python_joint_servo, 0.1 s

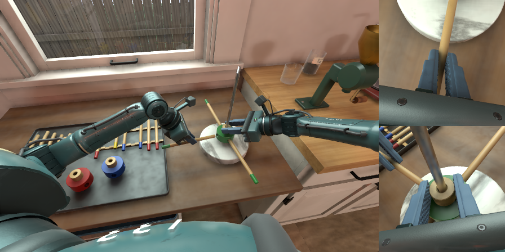R joints 87 12 -129 60 21 35 -113, 569 60 103, 10 88 -47, 99 -11 0, 30. L joints 31 43 -39 106 59 -71 167, 489 165 79, 32 -42 -85, -80 -61 0, 11. Torso joints 424. Base. Head 21 45. Camera 105 29 554, 66 25 -71, 36 -93 0
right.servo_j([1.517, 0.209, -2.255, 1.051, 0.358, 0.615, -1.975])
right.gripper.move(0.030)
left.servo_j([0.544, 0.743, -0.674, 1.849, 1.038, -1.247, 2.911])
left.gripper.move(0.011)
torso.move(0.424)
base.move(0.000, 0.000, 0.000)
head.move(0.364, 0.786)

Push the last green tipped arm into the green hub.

right.servo_j([1.512, 0.209, -2.253, 1.049, 0.358, 0.616, -1.978])
right.gripper.move(0.020)
left.servo_j([0.559, 0.722, -0.681, 1.826, 1.039, -1.247, 2.898])
left.gripper.move(0.000)
head.move(0.361, 0.785)
